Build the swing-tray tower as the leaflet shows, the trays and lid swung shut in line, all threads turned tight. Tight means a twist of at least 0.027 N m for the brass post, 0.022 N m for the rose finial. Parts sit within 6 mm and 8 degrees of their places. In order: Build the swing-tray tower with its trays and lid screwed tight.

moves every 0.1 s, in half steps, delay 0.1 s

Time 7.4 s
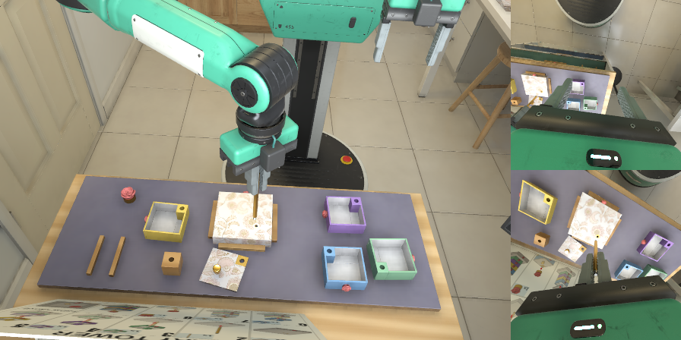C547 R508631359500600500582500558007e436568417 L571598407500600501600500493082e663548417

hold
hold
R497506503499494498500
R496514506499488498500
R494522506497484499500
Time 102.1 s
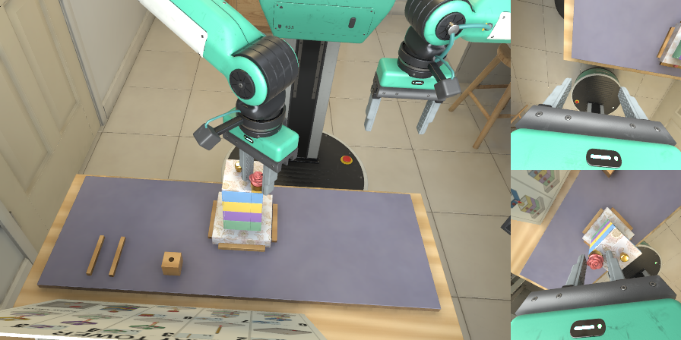C547 R508629360500600500413500549035e441548420 L569622388500600500400500504085e660574408

R499500503498386501500
R499500503500384500500e494522494
R501498502501384502500
R501496502499384503500
R501498502498386501500
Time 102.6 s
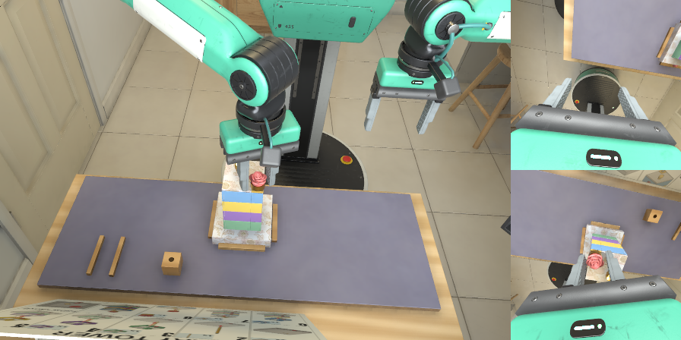C547 R508629359500600500409500459035e439553419 L569622388500600500400500504085e660574408

R499500503500386500500
R499498503501384502500e500522494
R501498502501384502500
R501498502500384500500
R501498502500384500500e499516496
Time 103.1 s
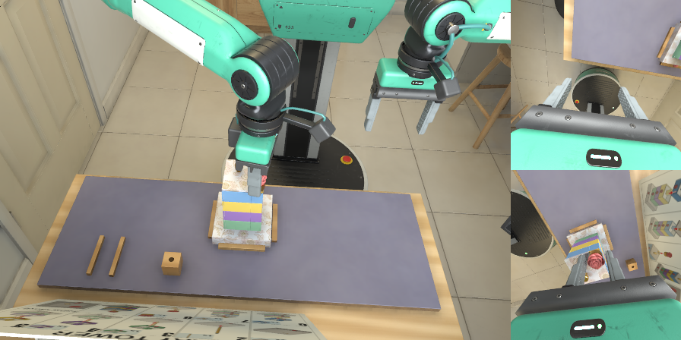C547 R508629359500600500489500401035e437558419 L569622388500600500400500504085e660574408

R499500503501384502500
R501498502499384503500
R501500502500386500500
R501498502500384500500e501514496
R499498503501384502500
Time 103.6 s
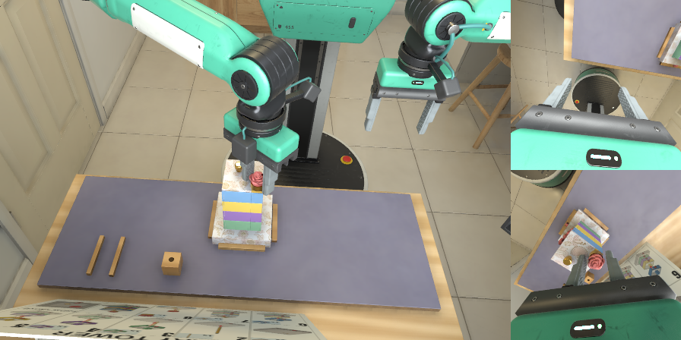C547 R508630360500600500580500441035e436563418 L569622388500600500400500504085e660574408

R499496503499384503500
R499500503501384502500
R499500503501386502500e501512497
R501498502500392500497
R501496502500430500496
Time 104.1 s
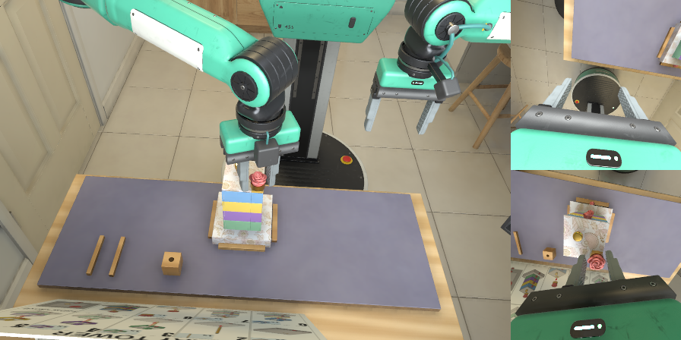C547 R508630360500600500592500539034e435566418 L569622388500600500400500504085e660574408

hold
R501498502498496501497
hold
R499498503500500500497
hold
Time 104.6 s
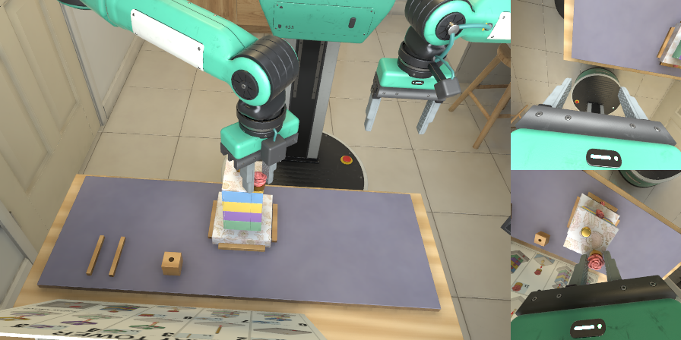C547 R508629360500600500582500558027e435567418 L569622388500600500400500504085e660574408

hold
R501498502500508500500
R501498502500550500500
R499498503499596498500e506490498
R499498503499620498500
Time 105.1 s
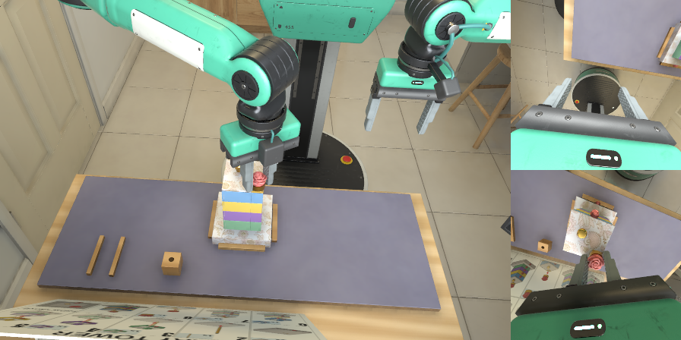C547 R508629360500600500593500537027e435566418 L569622388500600500400500504085e660574408

R499498503499624498500
R501500502499624498500e506488500
R499500503499624498500
R499498503501624497500
R499498503501626497500
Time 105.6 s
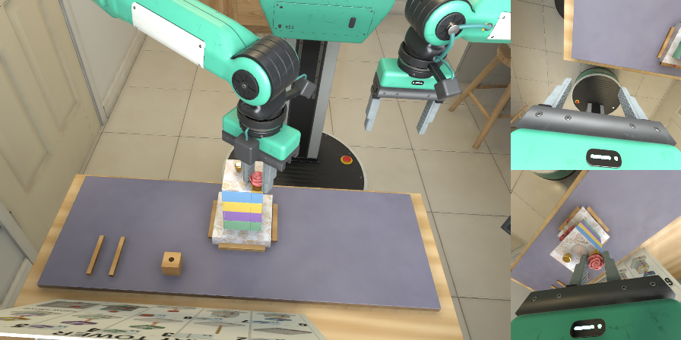C547 R508629360500600499575500433027e436562418 L570622388500600500400500504085e660574408

R499500503499626498500e508484499
R499500503499624498500
R499500503499624498500
R499500503499624498500
R499500503500624500500e511482500
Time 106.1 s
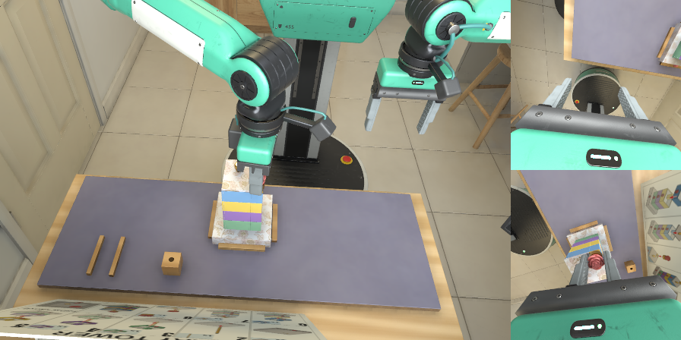C547 R508630360500600500472500404027e437559419 L570622388500600500400500504085e660574408

R499498503500624500500
R499498503500626500500
R497498503499624498500e511480500
R497498503499624498500
R499500503499624498500
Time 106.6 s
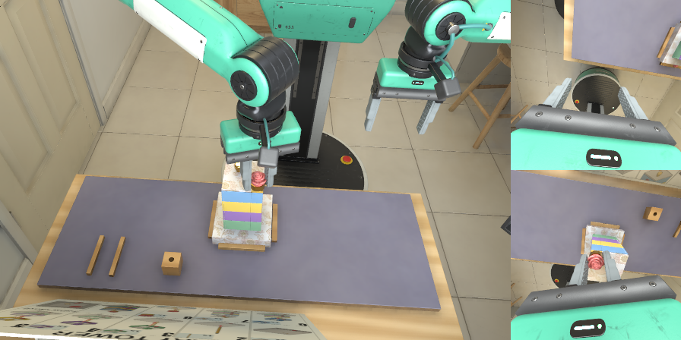C547 R508630359500600500401500483027e439553419 L569622388500600500400500504085e660574408

R499500503500624500500
R499500503500624500500e518474502
R499498503499624498500
R499498503499624498500
R499498503499626498500
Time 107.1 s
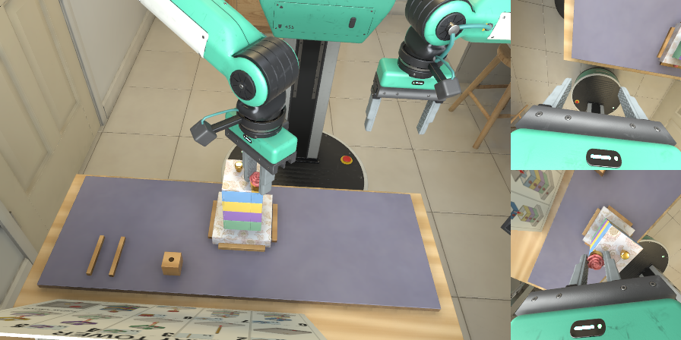C547 R508630360500600500452500588027e442546420 L570622388500600500400500504085e660574408

R499498503499624498500e524472502
R499498503499624498500
R499498503499616498500
R499498503500574500500
R499498503500528500500
